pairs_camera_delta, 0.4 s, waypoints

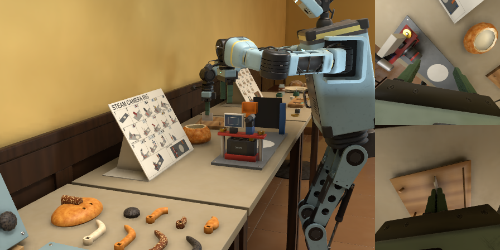R 110 -66 2364, 2 98 22, 23 -21 95, 2. L 162 -113 1806, 2 97 23, -21 -22 95, 82. Base. Camera 1376, -2 -97 -22

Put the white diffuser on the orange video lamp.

R: position x=+0 y=-11 z=-2 grip=-2 | L: position x=+0 y=+0 z=+0 | base forward=+0 left=+0 turn_left=+0.0
